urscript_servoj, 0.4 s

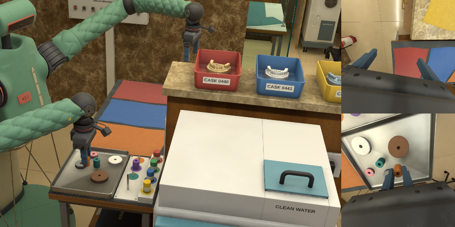R joints 108 64 -93 123 103 -96 45, 619 -305 73, 0 0 -100, 24 -97 0, 21. L joints 139 66 -124 101 110 -98 31, 699 501 184, 0 0 -100, 0 -100 0, 110. Torso joints 451. Base. Camera 1359 -1414 998, -32 81 -49, 92 39 4
servoj([1.8836, 1.1202, -1.6316, 2.1443, 1.7991, -1.6750, 0.7940]) # right
rq_move(205) # right
servoj([2.4186, 1.1501, -2.1557, 1.7632, 1.9175, -1.7100, 0.5389]) # left
rq_move(0) # left
set_torso([0.451])
set_base([0.000, 0.000, 0.0000])

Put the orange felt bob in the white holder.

servoj([1.8790, 0.9660, -1.6299, 2.0381, 1.8080, -1.6588, 0.8390]) # right
rq_move(210) # right
servoj([2.4195, 1.1506, -2.1554, 1.7636, 1.9180, -1.7110, 0.5391]) # left
set_base([0.000, 0.000, -0.0008])
